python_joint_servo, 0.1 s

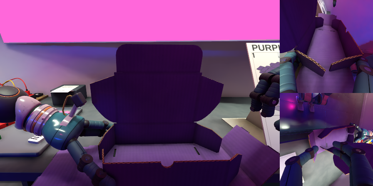R joints 64 86 -55 108 123 -63 -63, 423 -239 136, -2 59 -81, -1 81 59, 37, tips 0 -30 146, 12 24 146, -12 24 146. L joints 54 56 -59 94 129 -43 17, 447 51 35, -2 -89 -46, -100 -2 8, 126, tips 0 81 142, 12 -72 146, -12 -69 145. Torso joints 469. Base. Head 0 17. Camera 200 -1 244, 96 0 -30, 0 -100 0
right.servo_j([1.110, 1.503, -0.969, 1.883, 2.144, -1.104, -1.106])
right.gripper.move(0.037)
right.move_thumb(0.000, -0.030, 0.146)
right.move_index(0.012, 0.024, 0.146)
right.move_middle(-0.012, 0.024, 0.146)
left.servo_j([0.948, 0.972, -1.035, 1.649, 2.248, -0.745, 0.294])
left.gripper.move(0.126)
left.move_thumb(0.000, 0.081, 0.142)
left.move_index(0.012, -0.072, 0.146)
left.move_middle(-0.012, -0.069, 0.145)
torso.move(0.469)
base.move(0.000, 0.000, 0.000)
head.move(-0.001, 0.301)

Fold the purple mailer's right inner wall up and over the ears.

right.servo_j([0.833, 1.476, -0.876, 1.688, 2.486, -1.089, -1.568])
right.gripper.move(0.038)
right.move_thumb(0.000, -0.028, 0.145)
right.move_index(0.012, 0.026, 0.146)
right.move_middle(-0.012, 0.026, 0.146)
left.servo_j([0.949, 0.970, -1.035, 1.647, 2.249, -0.747, 0.294])
left.gripper.move(0.120)
left.move_thumb(0.000, 0.074, 0.145)
left.move_middle(-0.012, -0.052, 0.149)
